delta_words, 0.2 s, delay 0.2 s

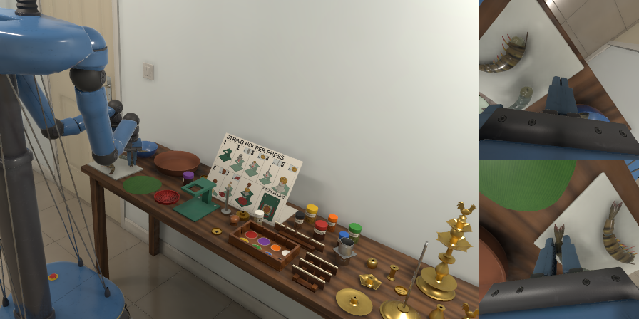R -456 913 1800, 0 100 0, -95 0 -30, 15. L -564 893 1913, -1 100 0, -6 0 100, 1. Base. Camera 965, 4 43 90, 100 -9 0

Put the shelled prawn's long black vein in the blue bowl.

R left 27 down 16 away 22 close 1 L right 40 up 22 away 36 ccw 15 tipleft 7 open 3 B500500500
